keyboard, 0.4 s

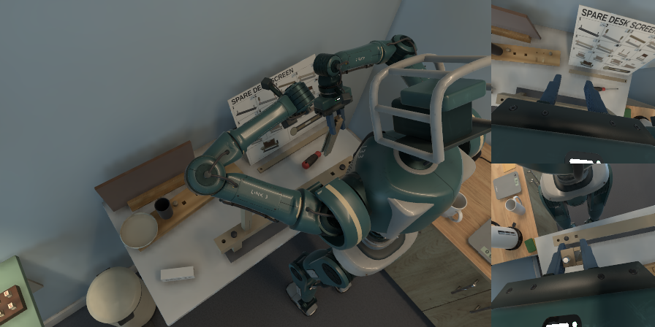R 289 873 650, 28 87 -42, -84 1 -54, 27. L 81 828 644, -24 90 36, 84 0 55, 45. Base. Camera 1220, 0 86 51, 100 0 0

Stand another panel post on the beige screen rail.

R> d24 f20 s37 x25
